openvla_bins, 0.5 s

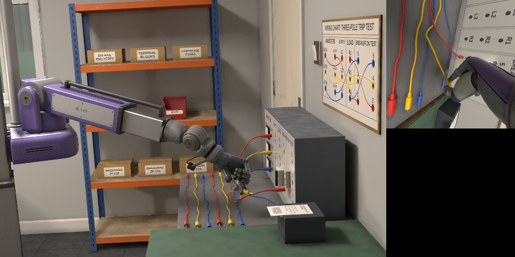R 160 199 1670, 38 78 -50, 78 3 62, 0, tips 15 36 122, 16 58 122, 7 33 70, -8 29 64, -17 31 57. Base. Camera 1391, -5 -98 -18

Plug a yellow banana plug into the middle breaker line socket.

141 96 169 111 41 127 0 128 128 128 128 128 128 128 128 128 128 128 128 128 128 127 128 128 128
